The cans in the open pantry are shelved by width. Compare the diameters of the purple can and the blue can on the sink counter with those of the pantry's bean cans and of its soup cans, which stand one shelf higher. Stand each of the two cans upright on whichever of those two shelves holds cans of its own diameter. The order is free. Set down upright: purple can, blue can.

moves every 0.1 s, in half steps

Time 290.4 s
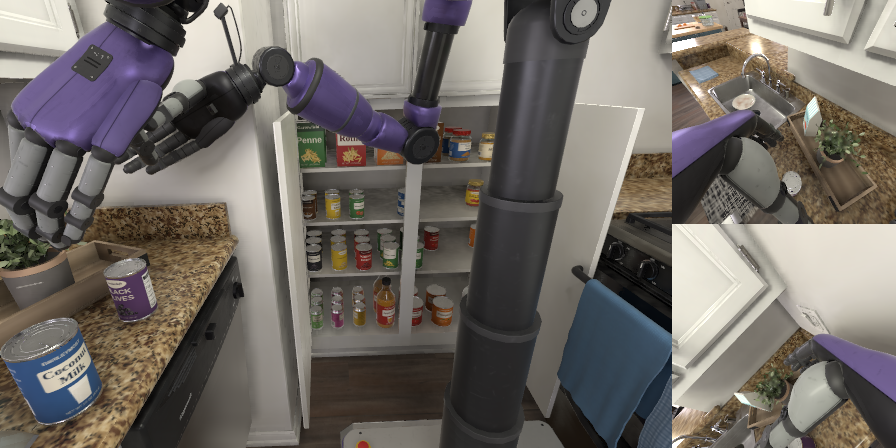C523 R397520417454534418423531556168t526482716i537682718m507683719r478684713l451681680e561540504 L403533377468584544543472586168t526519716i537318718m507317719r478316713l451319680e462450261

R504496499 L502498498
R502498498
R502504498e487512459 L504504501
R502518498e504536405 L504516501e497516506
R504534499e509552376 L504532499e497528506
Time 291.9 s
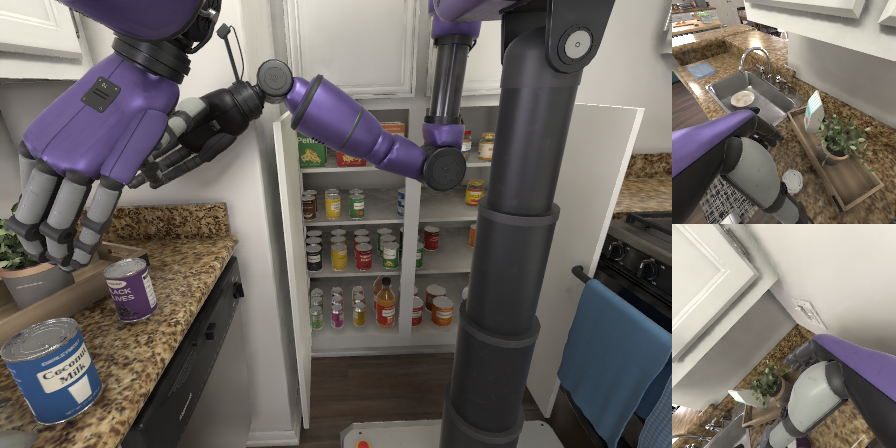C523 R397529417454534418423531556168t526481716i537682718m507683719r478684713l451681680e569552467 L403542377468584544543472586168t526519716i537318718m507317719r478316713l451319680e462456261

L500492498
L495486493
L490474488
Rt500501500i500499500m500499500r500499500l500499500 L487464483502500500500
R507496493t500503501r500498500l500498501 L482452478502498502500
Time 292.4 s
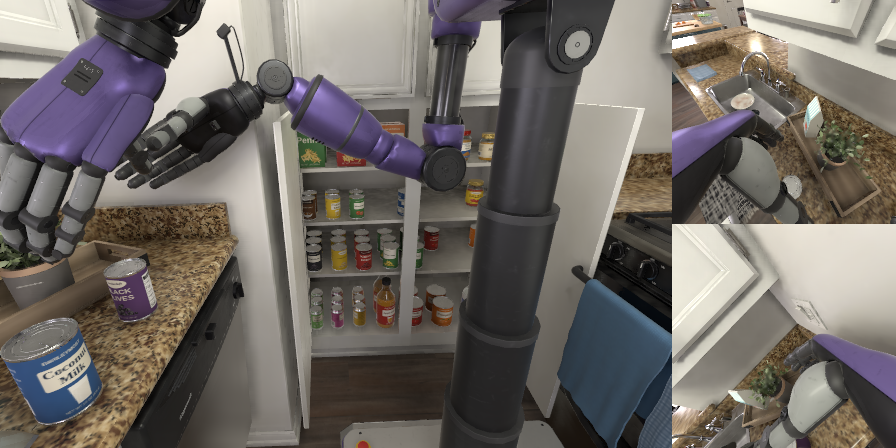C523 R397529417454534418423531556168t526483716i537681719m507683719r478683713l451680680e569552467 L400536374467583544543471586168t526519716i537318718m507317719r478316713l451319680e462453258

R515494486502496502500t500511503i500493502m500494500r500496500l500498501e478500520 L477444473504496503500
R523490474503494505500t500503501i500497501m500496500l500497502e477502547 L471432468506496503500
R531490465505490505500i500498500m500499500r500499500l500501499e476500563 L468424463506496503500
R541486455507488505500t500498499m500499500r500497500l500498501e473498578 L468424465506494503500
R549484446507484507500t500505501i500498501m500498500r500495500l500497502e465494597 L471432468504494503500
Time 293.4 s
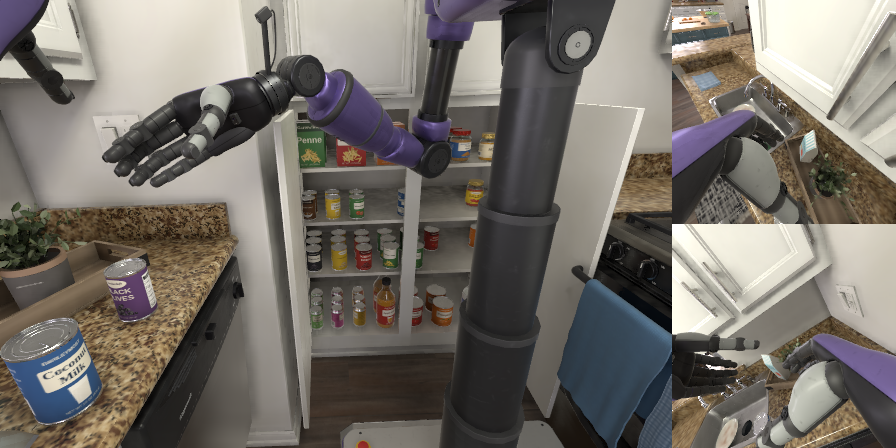C523 R425523387474540412406512533153t526495719i537672720m507675719r478672713l452668687e568550499 L386506361461579547539468586168t526519716i537318718m507317719r478316713l451319680e465438244

R574506422503464515500t500496498i500501499m500496500r500497500l500501500e465486555
R573516424501464514500t500499499i500499499m500495500r500496500l499503499e460484562
R573520426501464516500t500500499i500498499m500495500l499501499e453478566
R572526430499464516500t500503499i500497499m500495500r500497500l500498501e447474567
R571532436497464516500t500504500i500496500m500495500r500497500l499500500e438470570
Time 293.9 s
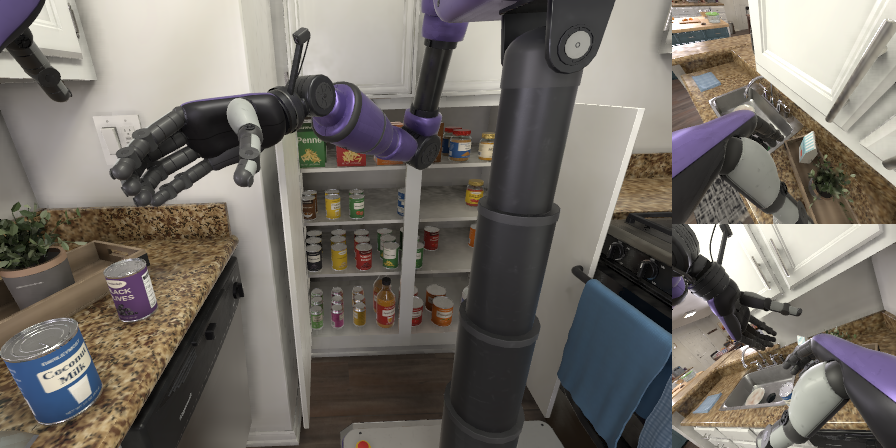C523 R445529366497540408400496501145t527497718i537668719m507667719r478667713l451668686e565546513 L385506361461579547539468587168t526519716i537318718m507317719r478316713l451319680e465438244

R569540446493464517500t499505500i500494500m500495500r500496500l500497501e431464575
R567546456491466517500i500497500m500499500r500495500l500495502e422456579
R563548469487472514500t500511501i500495501m500498500e414450579
R559548481483478513500t500501500i500499500m500499500r500496500l499501500e409444574
R552550494482484509500t500506500i500495500m500497500
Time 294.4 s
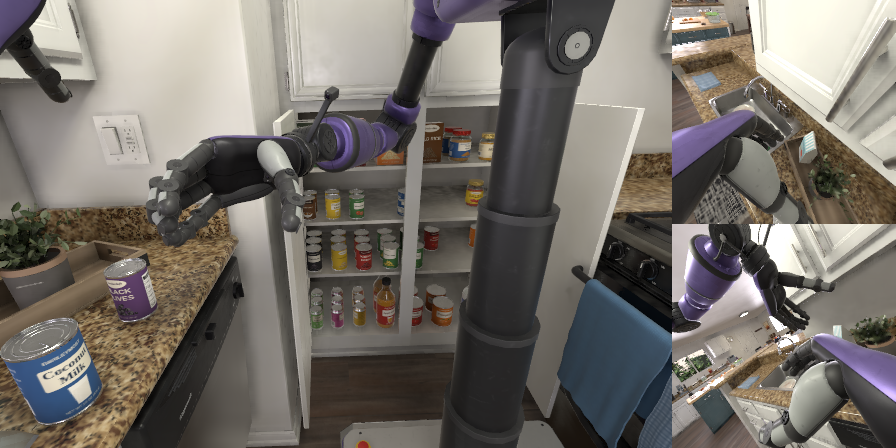C523 R464540355516530406406477477132t526504718i537662720m507663719r479660713l452661689e550536533 L385506361461579547539468587168t526519716i537318718m507317719r478316713l451319680e465438244

R542546504482488507500t500500499i500498499m500496500r500497500l499500500
R535546517481492503500t500502500i500496500m500495500r500497500l500498501
R531546530480494500500t500502500i500495500m500495500r500497500l500498501
R532546545476496498500t500504500i500494500m500495500r500496500l500497501
R532544555472498495500i500496500m500495500r500496500l500497501
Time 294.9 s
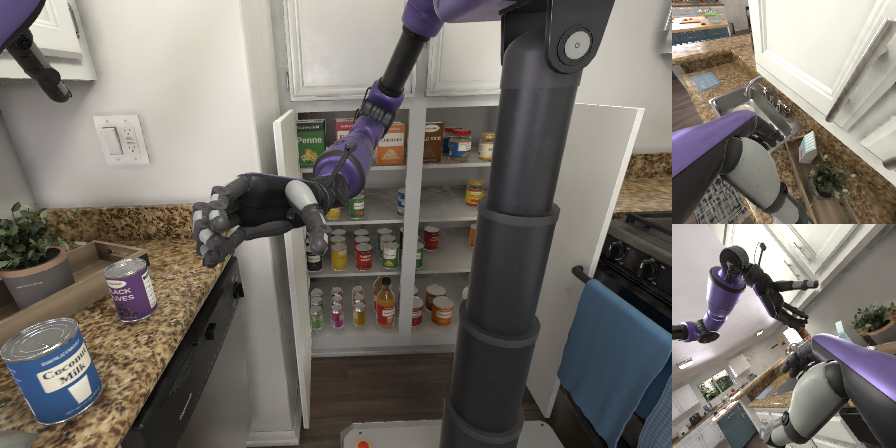C523 R473551363518509402407468480119t527509718i537653719m507655719r479655713l452658691e537525544 L385506361461579547539468587168t526519716i537318718m507317719r478316713l451319680e465438244

R531544563471502491500t500504500i500496500m500495500r500496500l500497501
R527538570472508485500t500502500i500498500m500499500r500495500l500496500
R524530570475514481500t500509500i500494500m500498500
R516524564479520480500t500501500i500499500m500499500r499496500l500497500
R510518557484526479500t500507500i500495500m500496500l500498500 L504498499
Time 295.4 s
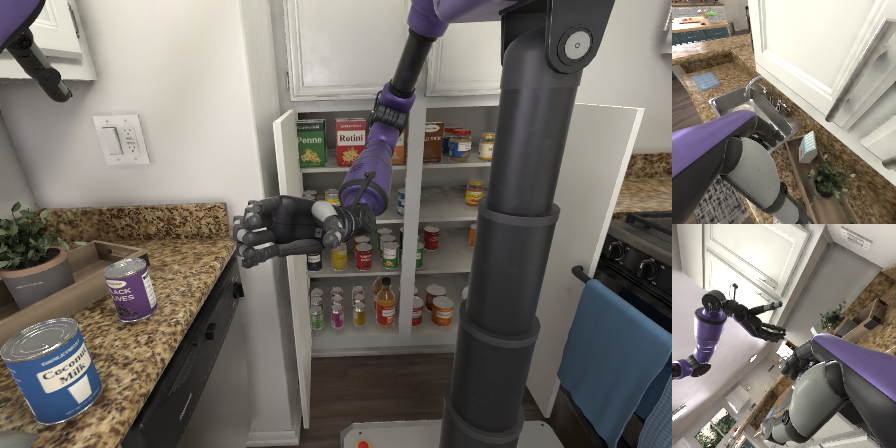C523 R478559381502484401402479501108t526515718i537648719m507651719r478648713l452652691e549527547 L385506361461579547539468587168t526519716i537318718m507317719r478316713l451319680e465438244

R505510550488530479500t500502500i500498500m500496500r500498500l500498500
R500506543492530478500t500504500i500497500m500499500
R495504538496530477500t500513499i500493500m500496500
R490500533500532478500t500499500i501500500m500498500e578514486
R482498529502534478500i500502500
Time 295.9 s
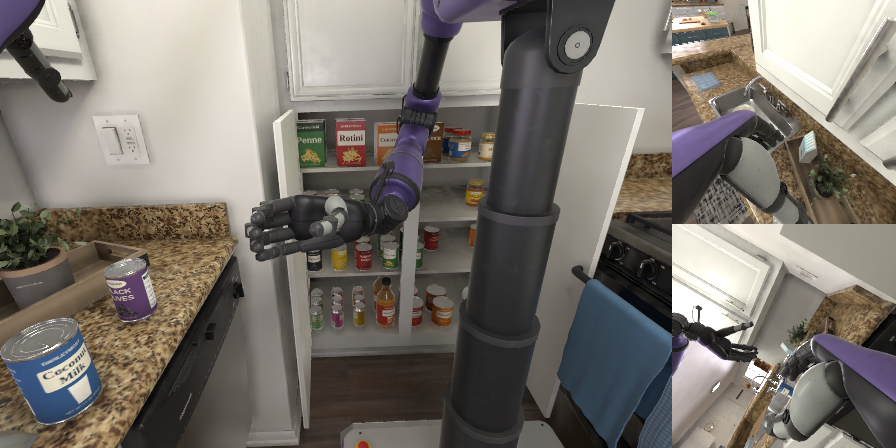C523 R474560393471484406404500529097t526522718i537644719m507646719r478647713l452651691e574529548 L385506361461579547539468586168t526519716i537318718m507317719r478316713l451319680e465438244

R473498525506532479500i500504500
R468498520510530479500
R459498521512528482500
R455502522515526485500e545526445
R449502521517524487500e520528449
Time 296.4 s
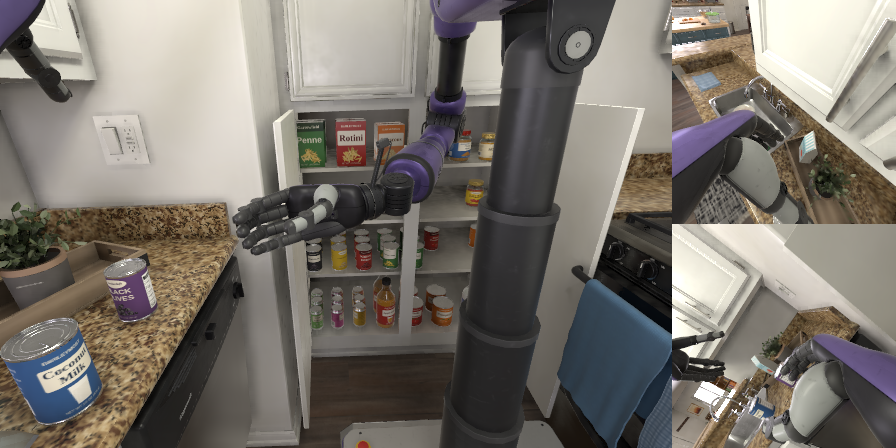C523 R462562400448503415415512552102t526518718i537646719m507646719r478647713l452651691e595533540 L385506361461579547539468587168t526519716i537318718m507317719r478316713l451319680e465438244

R446502518518522489500e497530449
R440504515520520490500e475532450
R433506510523518488500e452532452
R426510504527516489500e430534448
R415510498529516489500e411536441
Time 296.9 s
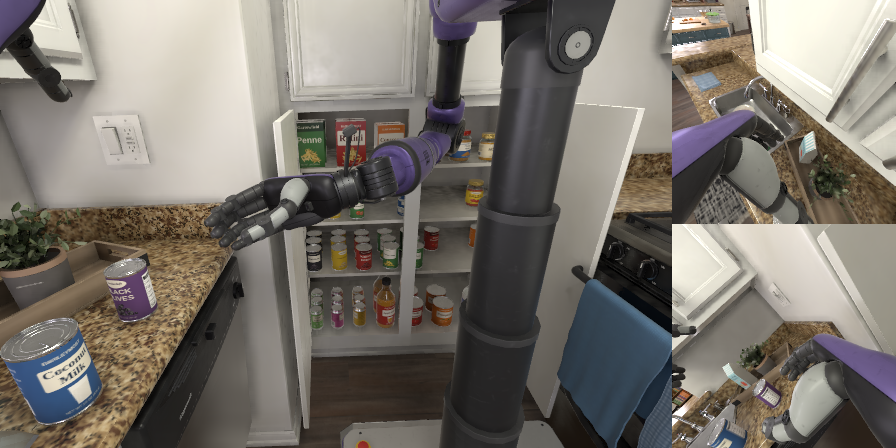C523 R442566404436527428427508568102t526518718i537646719m507646719r478647713l452651691e590539529 L385506361461579547539468587168t526519716i537318718m507317719r478316713l451319680e465438244

R414514490529512487500
R420514481525510488500
R433514477520508494500
R447512478515504495500
R461508480509502496500
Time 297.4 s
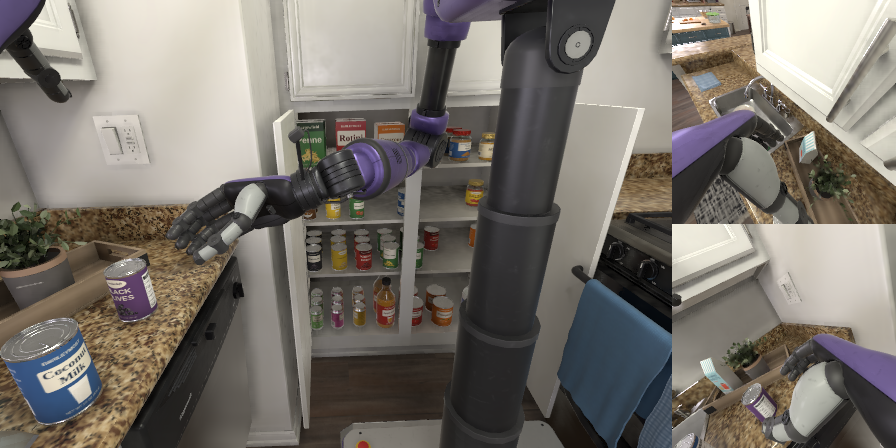C523 R422571400435545439432501574102t526518718i537646719m507646719r478647713l452651691e571546514 L385506360461579547539468587168t526519716i537318718m507317719r478316713l451319680e465438244

R470504486507502497500
R483502493504502499500
hold
hold
hold
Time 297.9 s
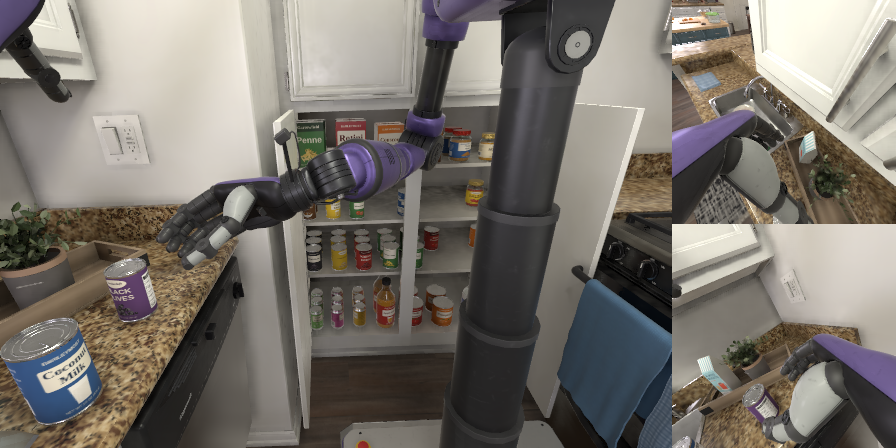C523 R419572398435547441433500574102t526518718i537646719m507646719r478647713l452651691e567547510 L385506361461579547539468587168t526519716i537318718m507317719r478316713l451319680e465438244

hold
hold
hold
L506496501
hold
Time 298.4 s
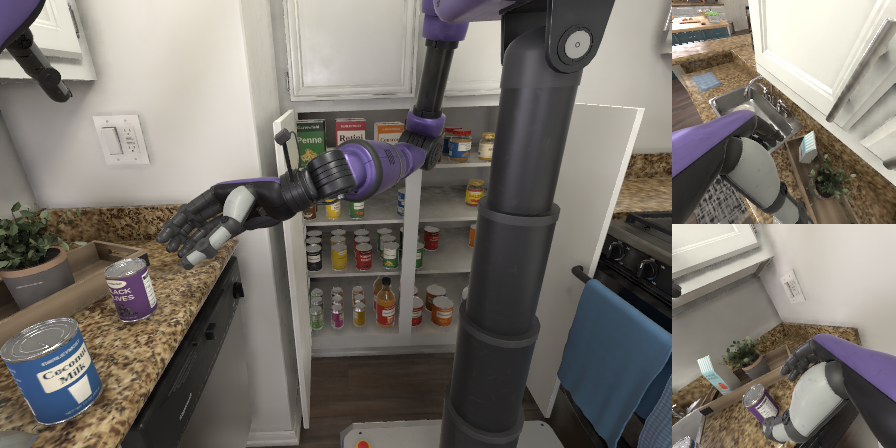C523 R419572398435547441433500574102t526518718i537646719m507646719r478647713l452651691e567547510 L386506361461579547539468586168t526519716i537318718m507317719r478316713l451319680e465438244

hold
R504498499
hold
R500500498
R493504493
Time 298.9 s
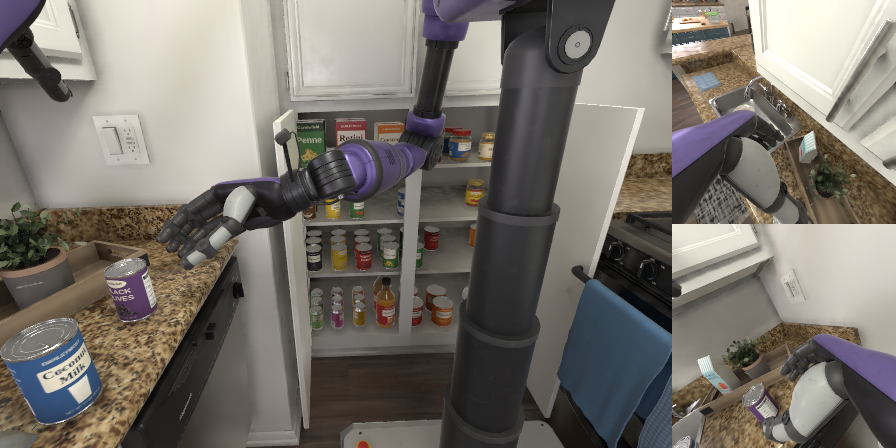C523 R419572398434547441433500574102t526518718i537646719m507646719r478647713l452651691e567547510 L386505361461579547539468587168t526519716i537318718m507317719r478316713l451319680e465438244

R486508487 L504498499
R479514482
R472518474502502500500
R467518467
R466516465
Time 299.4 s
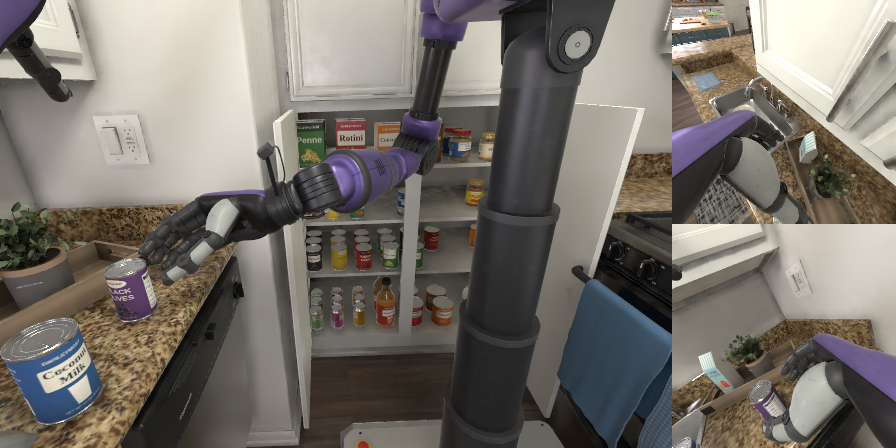C523 R410577391434546441433499575102t526518718i537646719m507646719r478647713l452651691e562549502 L386506360461579547539468587168t526519716i537318718m507317719r478316713l451319680e465438244

R467512467
R471510470500502498500t500504500i500496500m500496500r500496500l500496500
R476504475t500507500m500498500
R483502483t500504500m500497500l500497500
R488500488t500504500i500495500m500495500r500495500l500495500
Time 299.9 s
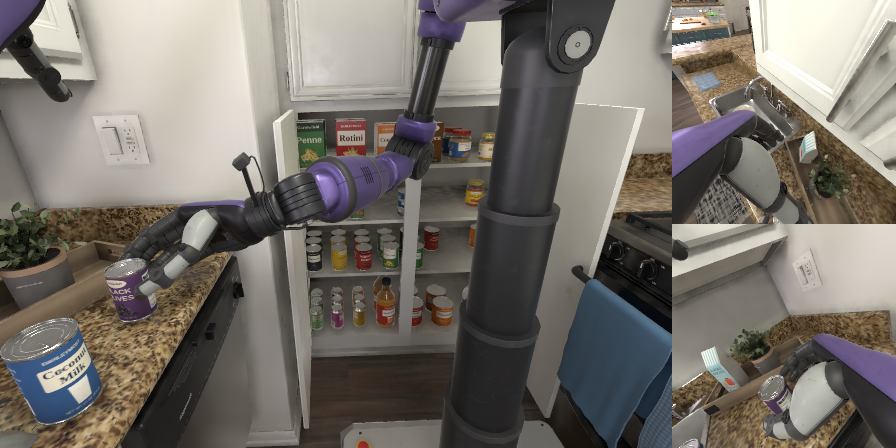C523 R403579385433547442434500575093t527523718i537642719m507643719r478643713l452646691e555549493 L386506360461579547539468587168t526519716i537318718m507317719r478316713l451319680e465438244

R493500493t500503500i500495500r500495500l500495500
Rt500503500i500496500m500495500
Rt500507500i500496500m500498500 L504498501
Rt499501500i500499500
Rt500506500i500496500m500497500
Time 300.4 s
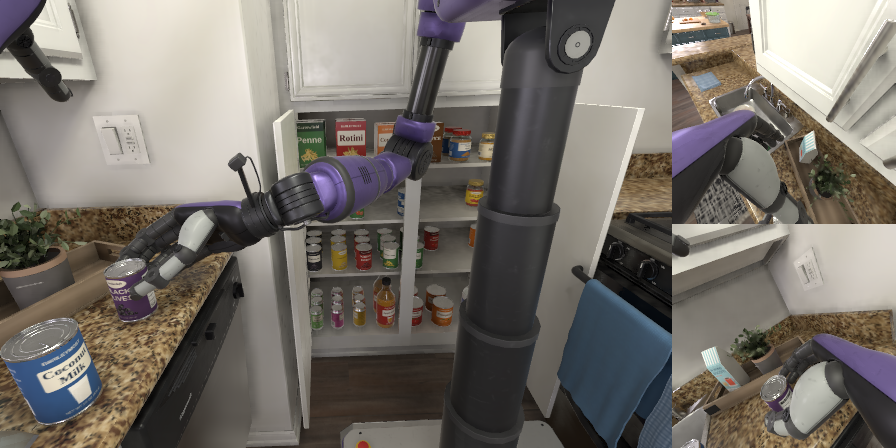C523 R402579384434547442434500575082t526529718i537636719m507638719r478638713l452642691e554549492 L386505361461579547539468587168t526519716i537318718m507317719r478316713l451319680e465438244

Rt500504500i500495500m500495500r500495500l500495500
Rt500511500i500488500m500488500r500488500l500488500
Rt499511500i500488500m499488500r500488500l500488500
Rt500510500i500489500m499488500r500488500l500488500
Rt500502499i500498499m500501499r500495500l500496500
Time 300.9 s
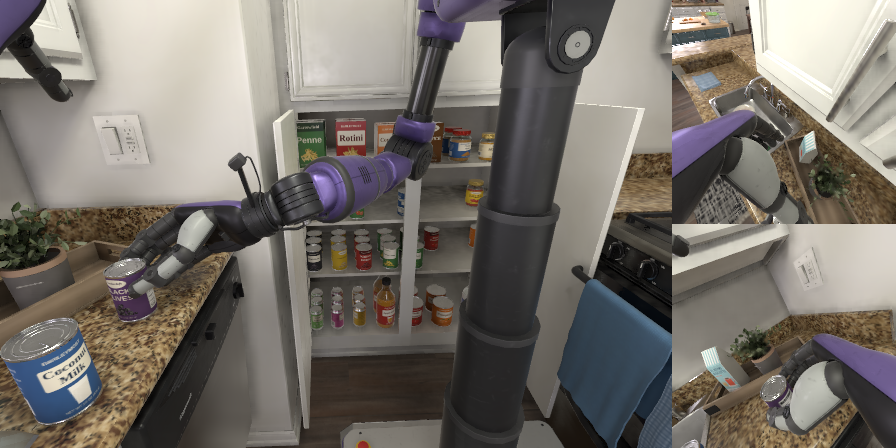C523 R402579384434547442434500575061t526537719i537625720m507624720r478623713l452626691e554549492 L386505361461579547539468587168t526519716i537318718m507317719r478316713l451319680e465438244

R502500498t501513497i500494498m501501499
Rt502523494i500489497m501498498
Rt502523495i499487498m500495499
Rt502524495i499483497m500492498r500498500l500497500
Rt502523495
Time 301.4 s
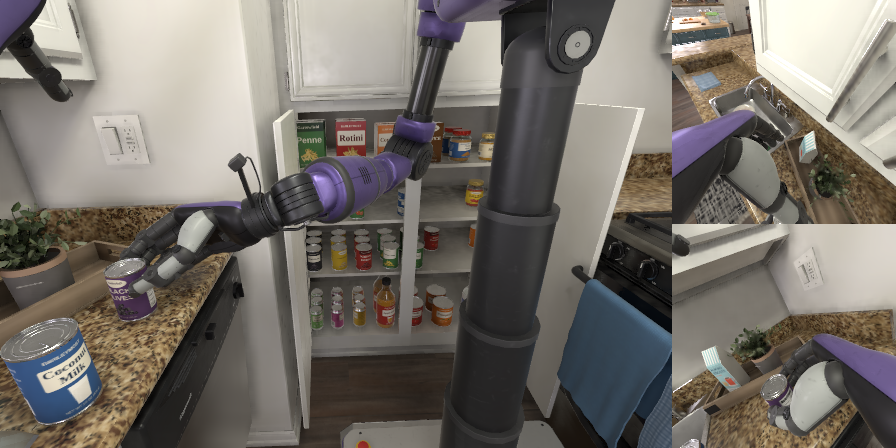C523 R402579384434547442434500575059t526541717i537626720m507626719r478621713l452625691e554549492 L386505361461579547539468587168t526519716i537318718m507317719r478316713l451319680e465438244

Rr500498500
hold
R502496500
R502490500
R502482500
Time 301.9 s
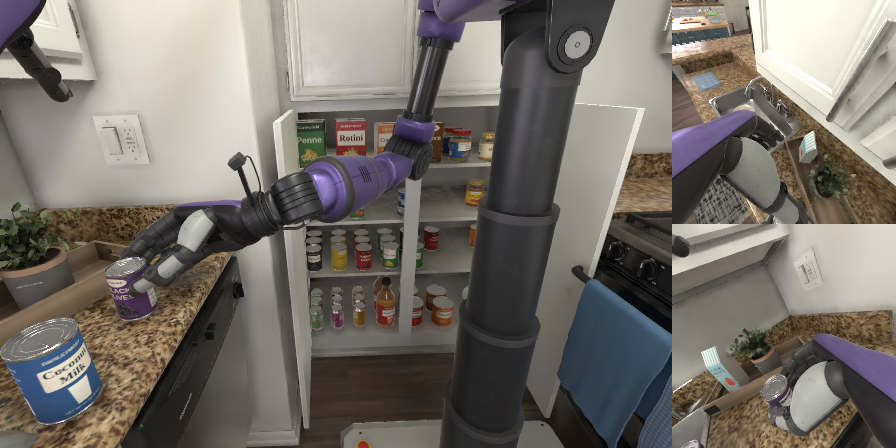C523 R402579384434547442434500575059t526540717i537626720m507625719r478620713l452623691e554549492 L386506361461579547539468587168t526519716i537318718m507317719r478316713l451319680e465438244

R504470501
R508462501
R509460504
R509464504e477496506
R507472503
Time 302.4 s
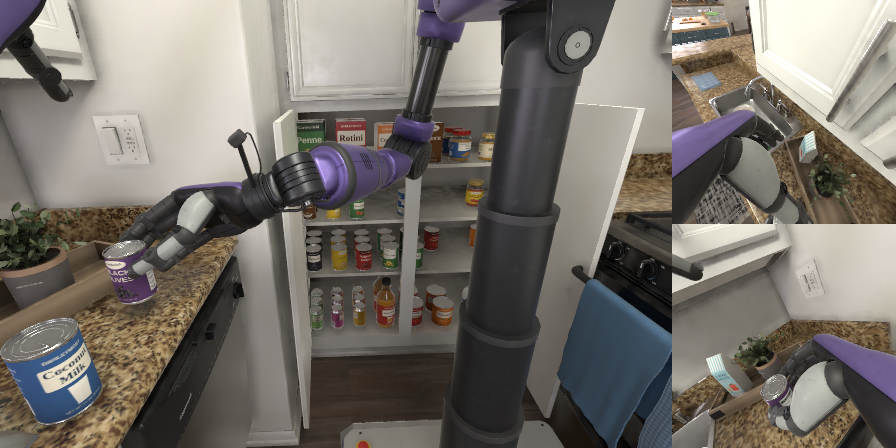C523 R404570385434548442434500575059t526540717i537626720m507625719r478620713l452623691e553549494 L386506361461579547539468587168t526519716i537318718m507317719r478316713l451319680e465438244

R507480503
hold
hold
R502498500
hold
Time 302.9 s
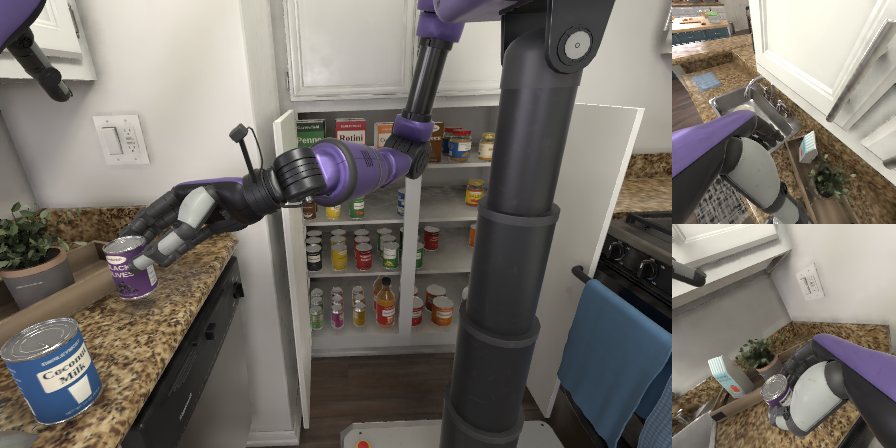C523 R404568386434547442434500575059t526540717i537626720m507625719r478620713l452623691e553549495 L386506361461579547539468587168t526519716i537318718m507317719r478316713l451319680e465438244

R506496501
R516498503
R527498507500502502500
R543500512500504502500
R554498514500504502500
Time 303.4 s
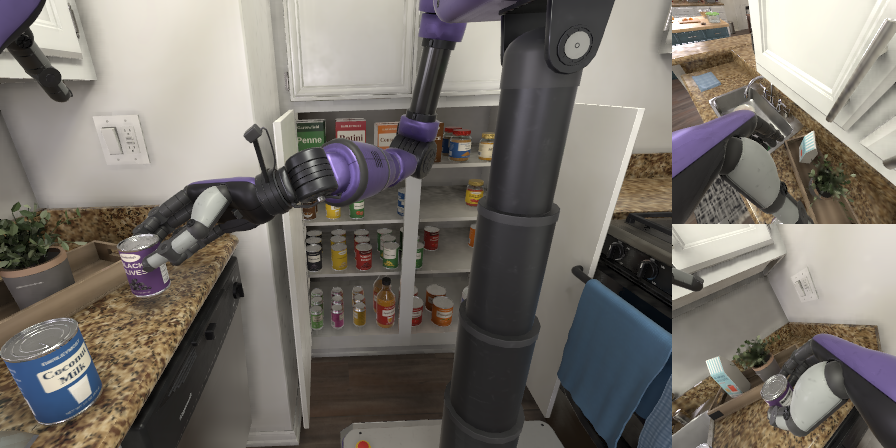C523 R411568388433547443435500576059t526540717i537626720m507625719r478620713l452623691e558550496 L386506361461579547539468586168t526519716i537318718m507317719r478316713l451319680e465438244

R568498519498506502500
R579500525498508502500t504523495
R592506530500508502500
R600508533500508502500e561498522
R603510536498510502500e563494524
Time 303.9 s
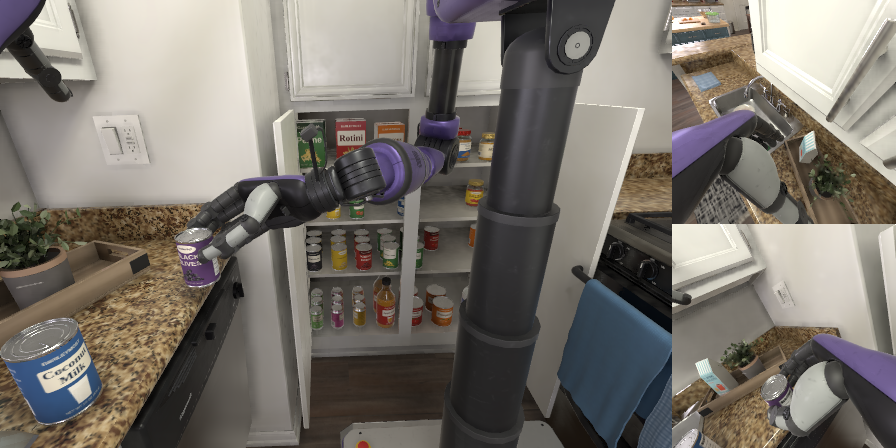C523 R434569396428546448441500581059t526540717i537626720m507625719r478620713l452623691e577550502 L386506361461579547539468586168t526519716i537318718m507317719r478316713l451319680e465438244

R602514540500510502500
R600520539500508500500
R598522543500508500500
R597520547498510502500
R596522551498510500500e553480530
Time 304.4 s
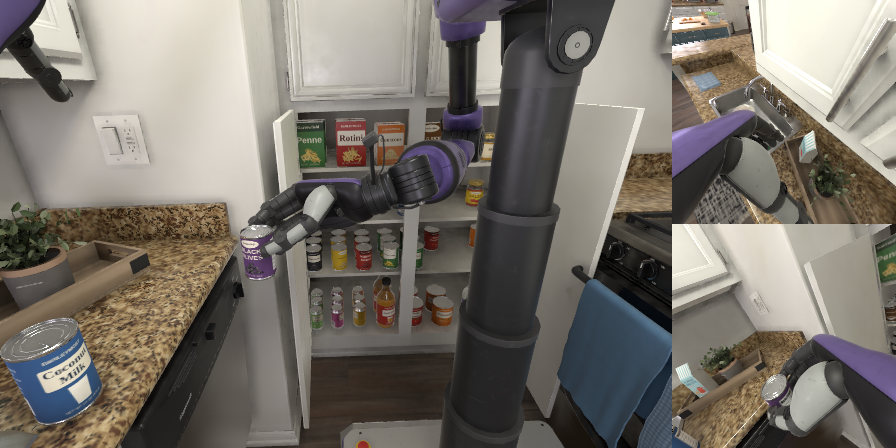C523 R461575409424546454448500586059t526540717i537626720m507625719r478620713l452623691e600545511 L386506361461579547539468586168t526519716i537318718m507317719r478316713l451319680e465438244

R594524552500510500500e549478534
R589524557500510500500e547476531
R586524563500512500500e545474533
R585524567500512500500
R583526568502512500500
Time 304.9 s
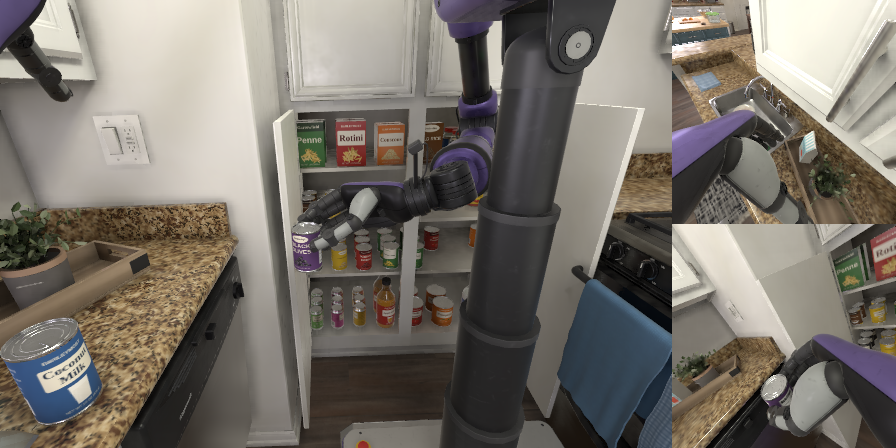C523 R484581426420546461456501590059t526540717i537626720m507625719r478620713l452623691e617535523 L386505361461579547539468586168t526519716i537318718m507317719r478316713l451319680e465438244

R578528570502514500500
R576528573500516500500
R574526573500518500500e530474522
R571526575502518498500
R569528576502518498500
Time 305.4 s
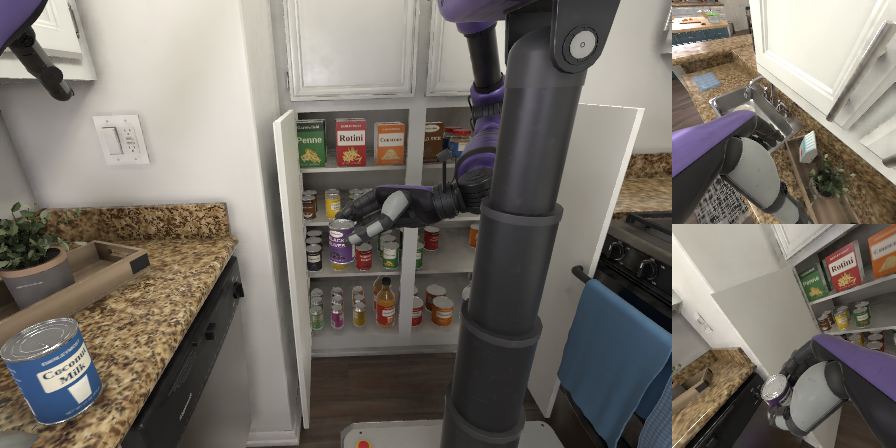C523 R505588447416546472469501595059t526540717i537626720m507625719r478620713l452623691e629525532 L386505361461579547539468587168t526519716i537318718m507317719r478316713l451319680e465438245

R569528578502518498500
R569528576502520498500
R569526578502522500500e525480507
R569526578502522500500
R569526578500520498500
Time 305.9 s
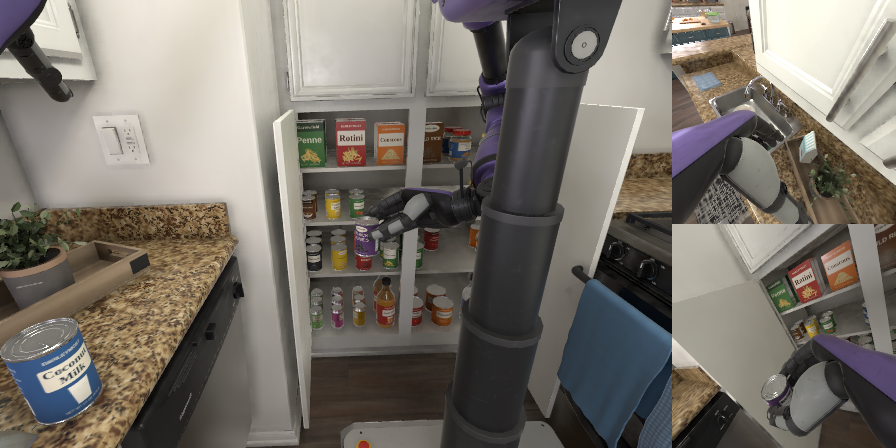C523 R523596469412546486484501599059t526540717i537626720m507625719r478620713l452623691e638516538 L386506361461579547539468587168t526519716i537318718m507317719r478316713l451319680e465438245

R569526578500522498500
R568526580502522498500
R566524580502522498500e520482502
R568524580502524498500e518484501
R566524580502524498500e519486495
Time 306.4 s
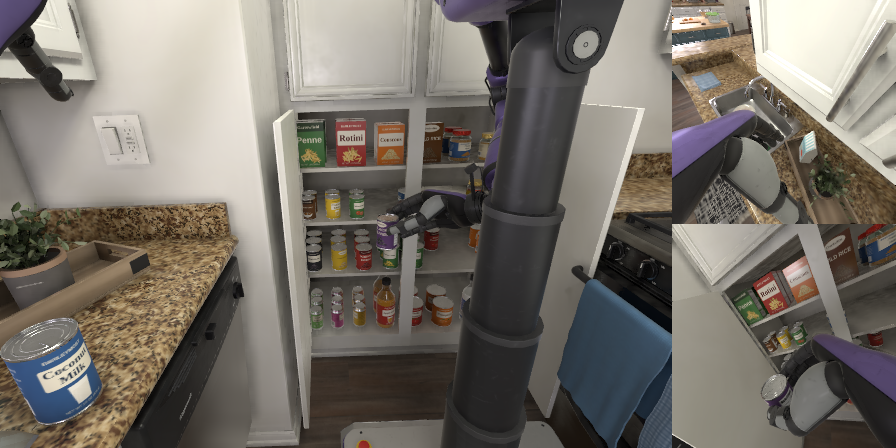C523 R542603492411546501502501600059t526540717i537626720m507625719r478620713l452623691e645508541 L386505361461579547539468587168t526519716i537318718m507317719r478316713l451319680e465438245

R567524578502524498500e522486494
R566522580503526496500e522486494
R567520578501526496500e522486494
R566520580500528498500e522486492
R569520578502528498500e522486490
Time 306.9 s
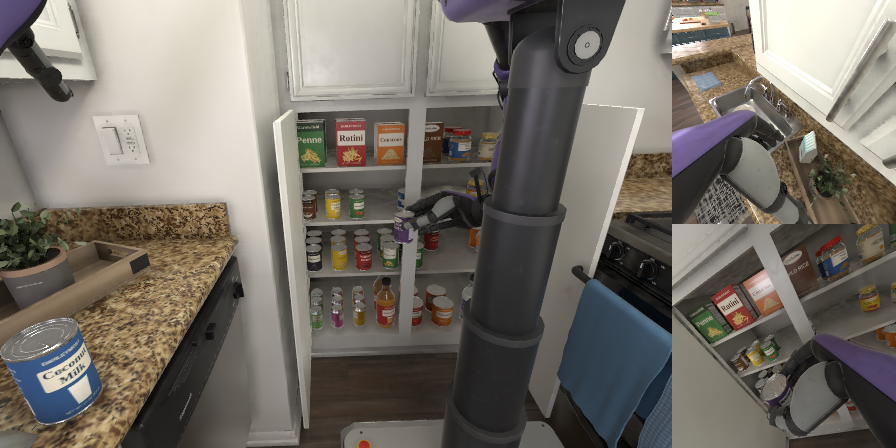C523 R560609515413546520524502597059t527540717i537626720m507625719r478620713l452623691e651503541 L386505361461579547539468587168t526519716i537318718m507317719r478316713l451319680e465439245

R571516576502528498500e520486490
R571514576501530496500e520486492
R571514576501530496500e522486492
R571510575501532496500e520486490
R574508573500534498500e521486486
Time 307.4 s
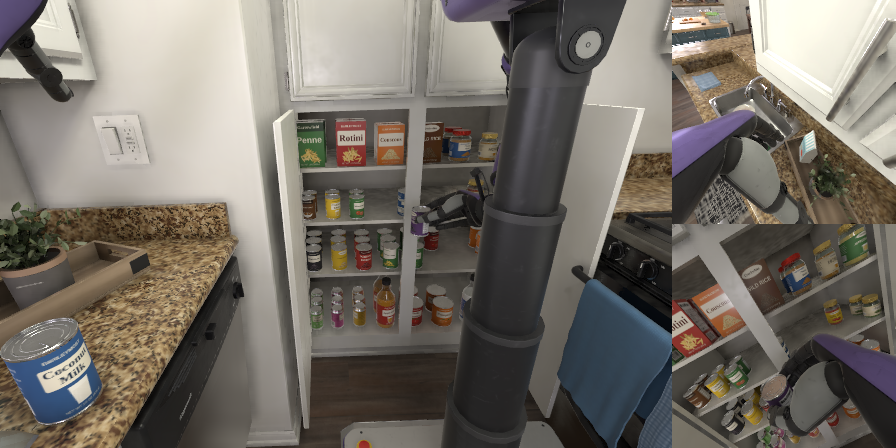C523 R579613537422546541548502588059t527540717i537626720m507625719r478620713l452623691e657498540 L386505361461579547539468586168t526519716i537318718m507317719r478316713l451319680e465439245

R576506569500538498500e522490482
R577506565501540496500
R574504561501540496500
R570502558500540498500
R564500551502536498500e514498482
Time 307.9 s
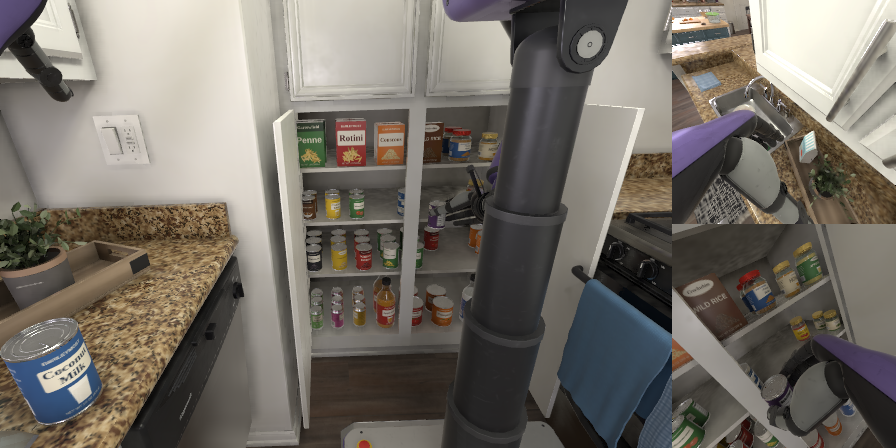C523 R600615555440547565574503567059t526540717i537626720m507625719r478620713l452623691e663494535 L386505361461579547539468587168t526519716i537318718m507317719r478316713l451319680e465439245

R555500545503532496500
R546498539500526498500
R536496533502522498500
R528498524502516498500
R519498516502512498500
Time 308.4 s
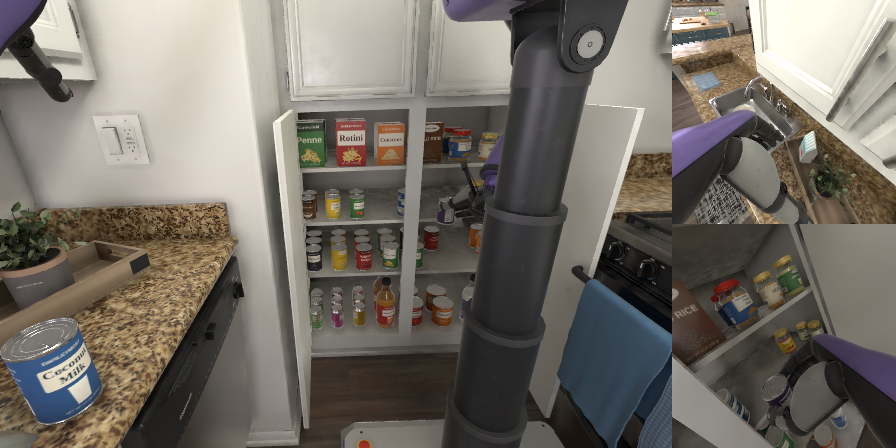C523 R611616565455547576586501551059t526540717i537626720m507625719r478620713l452623691e666493532 L386506361461579547539468587168t526519716i537318718m507317719r478316713l451319680e465439245

R513498508
R506498503500502500500
hold
Ri499482496
R502498500
R506496509502502500500
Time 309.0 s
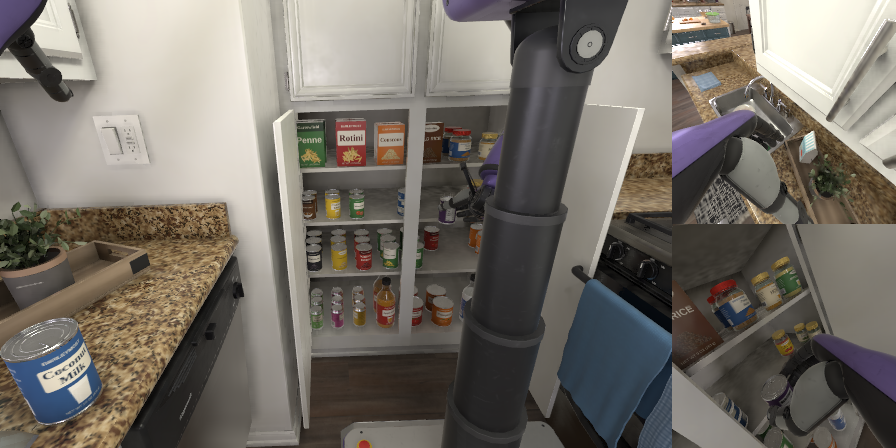C523 R612616566456547577587501549059t526540717i536626719m507625719r478620713l452623691e666493532 L386506361461579547539468587168t526519716i537318718m507317719r478316713l451319680e465439245

R510496520e495494513
R514496531500506500500
R514494543500510500500
R512494553500514498500
R509494559500516498500e493496517
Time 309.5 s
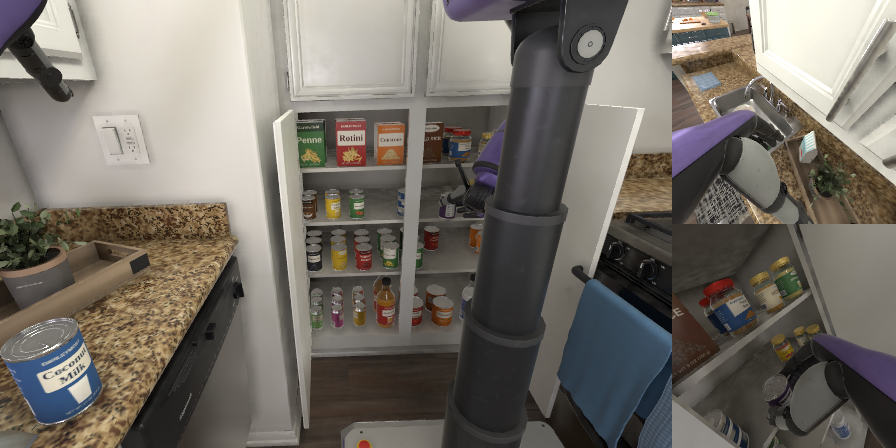C523 R616615578463547580591500541059t526540717i536626719m507625719r478620713l452623691e666490535 L386505361461579547539468587168t526519716i537318718m507317719r478316713l451319680e465439245

R508496556500514500500e490496521
R504496554500508500500e490494521
R505498548502504498500e492492519
R505498540
R504500535
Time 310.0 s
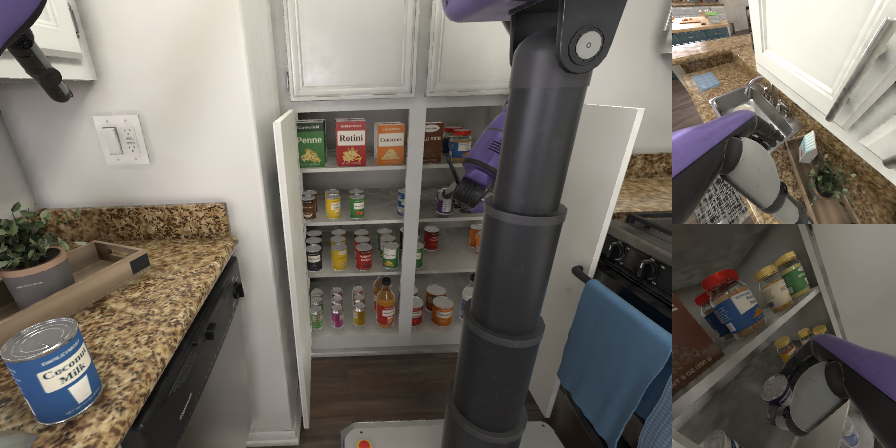C523 R617615592468546583593499536059t527540717i536626719m507625719r478620713l452623691e664489540 L386506361461579547539468587168t526519716i537318718m507317719r478316713l451319680e465439245

R504502531
R504510521
R502514513
R501514506
R500510500e491506504
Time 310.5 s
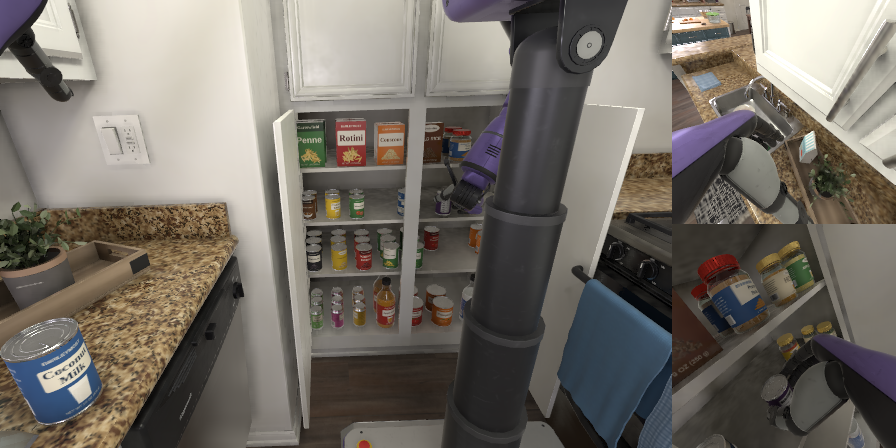C523 R617618597468546583593499536059t527540717i536626719m507625719r478620713l452623691e662490541 L386505361461579547539468587168t526519716i537318718m507317719r478316713l451319680e465439245

R502506498
R502504500t502516497i500488498m500496499
R500502498t501505500i500496500m500499500
Rt499499500i500501500m500501500r500501500l500501500
R502502498498500502500t499498500i500502500m500502500r500503500l500503500
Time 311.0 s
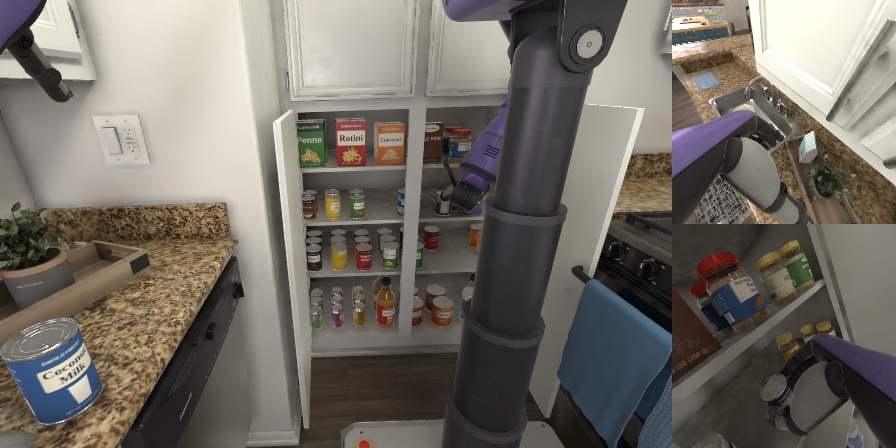C523 R617619597468546583593499536063t527538718i537628720m507626719r478621713l452624691e661491541 L386506361461579547539468587168t526519716i537318718m507317719r478316713l451319680e465439245

Rt499497500i500503500m500503500r500504500l500504500
Rt500495500i499504500m500505500r500506500l500506500
Rt500489500i500509500m500509500r500515500l500514500
R502498498t500491500i500507500l500513500
hold
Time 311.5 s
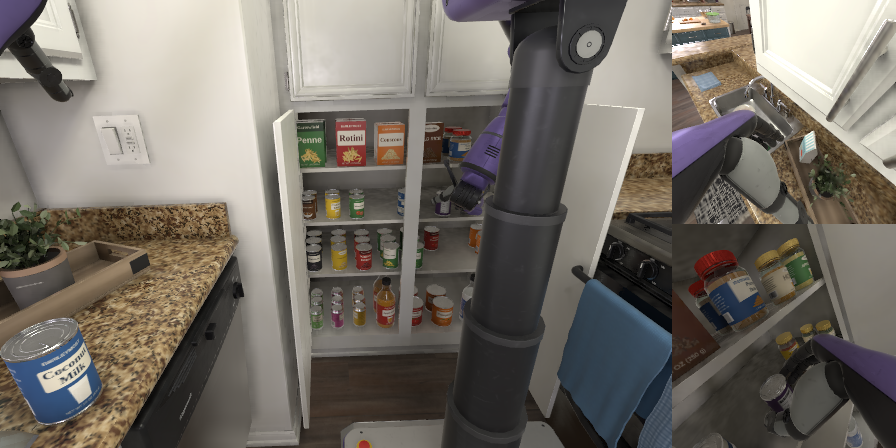C523 R617619597468547582593500536083t526527718i537637720m507636719r478637713l452640691e661490541 L386505361461579547539468587168t526519716i537318718m507317719r478316713l451319680e465439245

hold
Rm500501500
hold
hold
hold
R505498493
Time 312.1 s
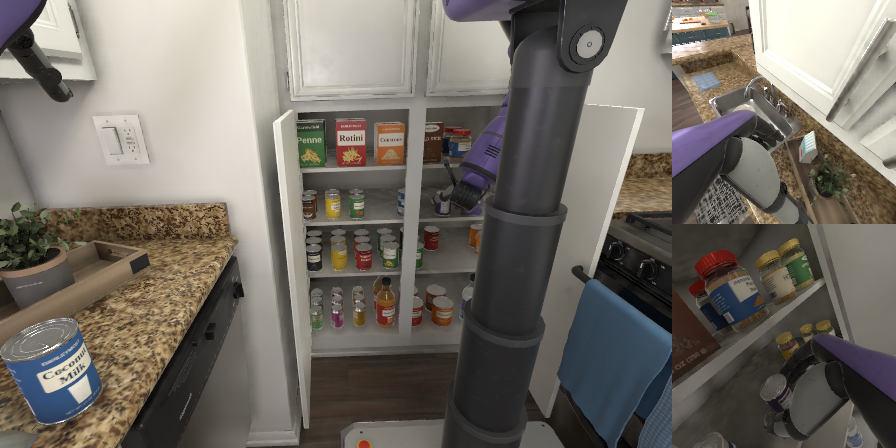C523 R617619597468547582593500536084t526526718i537637720m507637719r478638713l452641691e661490541 L386506361461579547539468587168t526519716i537318718m507317719r478316713l451319680e465439245

R509498483
R513496472
R517496463
R523494451e512504480
R524492439500500500500e514502478
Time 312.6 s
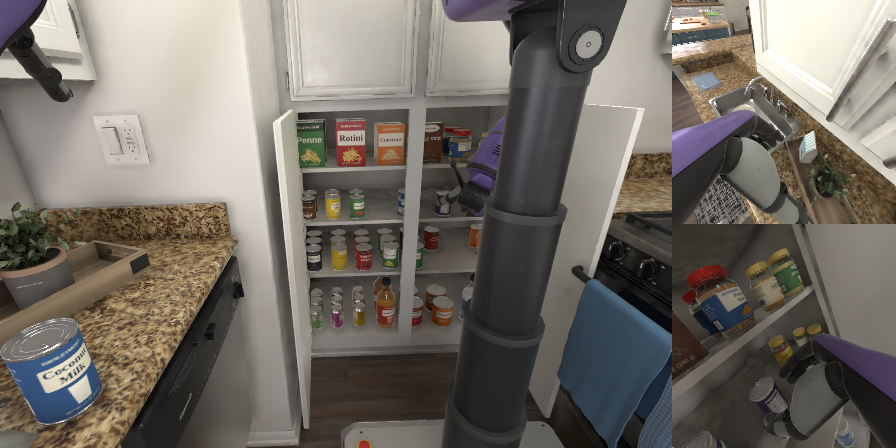C523 R621618586468547582593500536085t526527718i537637720m507637719r478638713l452641691e664490538 L386506361461579547539468587168t526519716i537318718m507317719r478316713l451319680e465439245

R516488424496498497500e517498477
R504486411491496496500e516496479
R476488410485492495500e509494494
R448492417481486494500e499496508
R433496424482480497500e492500513
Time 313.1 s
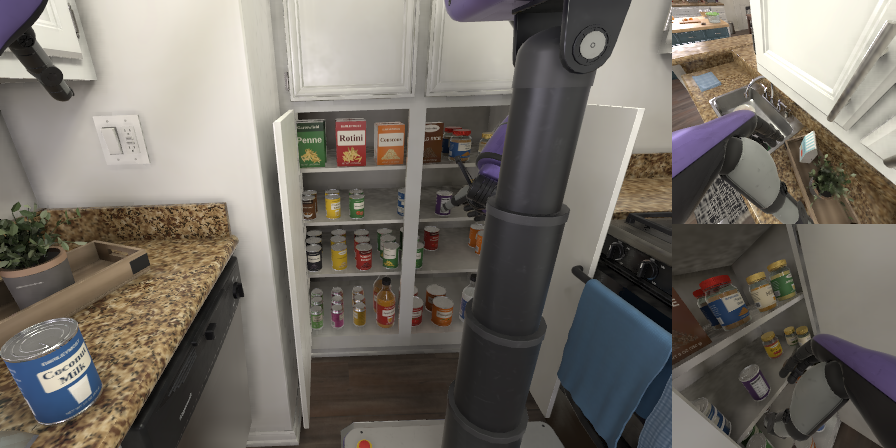C523 R616616562465560572590500543085t526527718i537637720m507637719r478638713l452641691e668488535 L386505361461579547539468586168t526519716i537318718m507317719r478316713l451319680e465439245

R431498426484476501500t500499500i500501500m500501500r500502500l500502500e490502512
R431496426487474504500e487504514
R429494425487474504500t500498500i500502500m500502500r500503500l500503500e485508514
R428492427487472504500t500498500m500502500e483510513
R430492430489472504500t500497500i500503500m500503500r500502500l500502500e481512513
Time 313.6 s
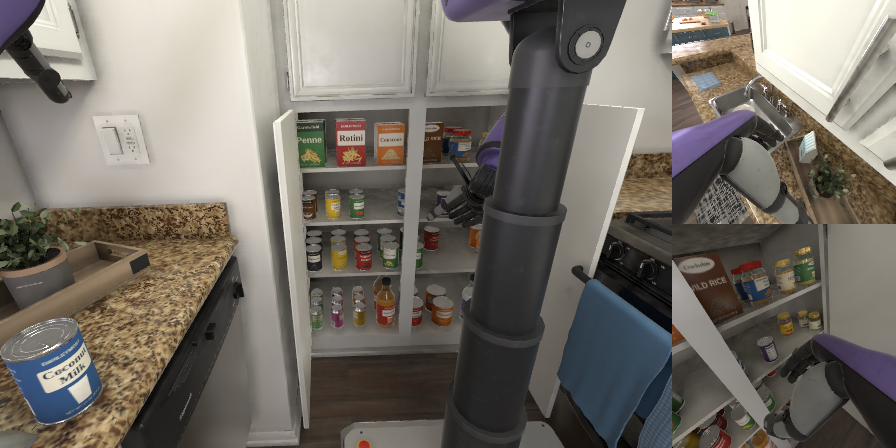C523 R595615540451568554578507562089t526525718i537639720m507640719r478641713l452644691e664490538 L385506361461579547539468587168t526519716i537318718m507317719r478316713l451319680e465439245

R430492430489474504500m500502500e479516512
R427492431489474506500t500497500i500503500m500502500r500502500l500502500e475520512
R423490433491474506500t500498500e475522512
R421488434491472504500t500498500i500502500m500502500r500502500l500502500e474524509
R421488434493474505500e472526509
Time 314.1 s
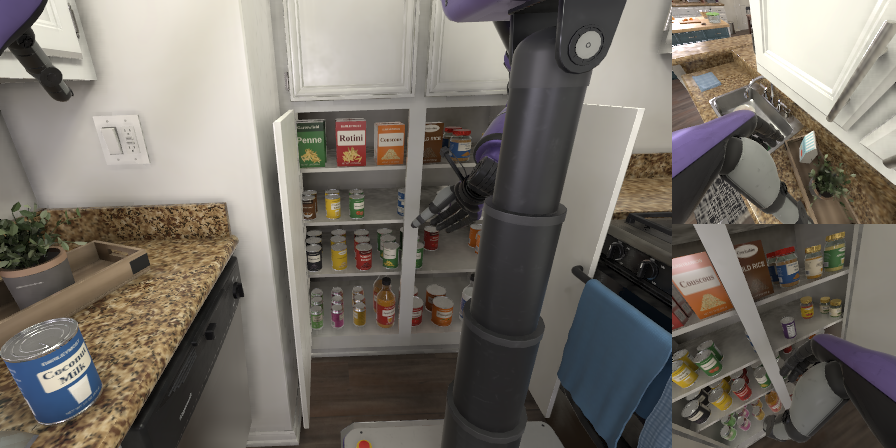C523 R573612521439571536562514577095t526521718i537643720m507643719r478643713l452647691e659496540 L386505361461579547539468587168t526519716i537318718m507317719r478316713l451319680e465439245

R419486434493474507500t500498500i500502500m500502500r500502500l500502500e468528506
R419484434493474505500r500502500e469528504
R419484434493476505500t500498500i500502500m500502500r500503500l500502500e469530504
R419482434495476507500t500498500m500502500r500502500e467532502
R423482433495476507500t500497500i500502500m500503500r500502500l500502500e467534500
